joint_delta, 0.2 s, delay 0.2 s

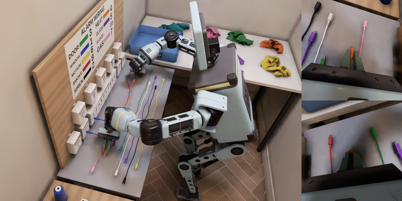R joints 125 27 -115 83 -106 100 -33, 573 -301 816, 0 -64 -77, -100 1 0, 11. L joints -55 137 64 85 66 -96 136, 569 432 816, -1 65 -76, 100 3 0, 11. Torso joints 353. Base. Camera 247 1186 1975, 11 -72 -69, -97 -22 9

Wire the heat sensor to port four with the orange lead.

R523500508516511518492489 L553502469524535491505489 B500500500
